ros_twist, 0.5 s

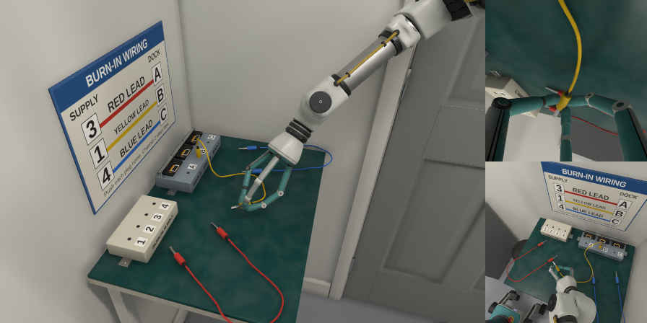R 488 -318 57, 43 56 -71, -77 64 4, 10, tips 0 -16 199, 7 4 198, -9 5 198. Base. Camera 319 288 669, 22 -76 -60, -96 -28 0

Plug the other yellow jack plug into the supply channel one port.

twist: {linear: {x: 0.038, y: 0.028, z: 0.077}, angular: {x: 0.34, y: 0.30, z: -0.66}}
gripper: {position: 0.008}
thumb: {thumb_x: 0.000, thumb_y: 0.000, thumb_z: 0.000}
index: {index_x: 0.000, index_y: 0.000, index_z: 0.000}
middle: {middle_x: 0.000, middle_y: 0.000, middle_z: 0.000}
cmd_vel: {linear: {x: 0.000, y: 0.000}, angular: {z: 0.000}}
